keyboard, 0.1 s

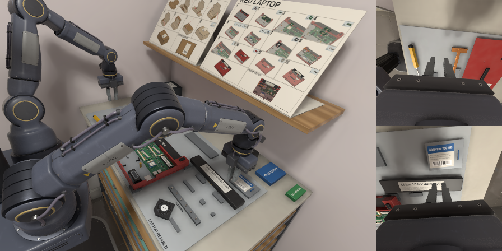R 212 542 511, 0 100 0, 61 0 -79, 12. L -345 516 975, 0 100 0, 81 0 59, 22. Base. Camera 620, 5 55 83, 100 -10 0

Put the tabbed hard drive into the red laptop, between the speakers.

R> d18 f4 s1
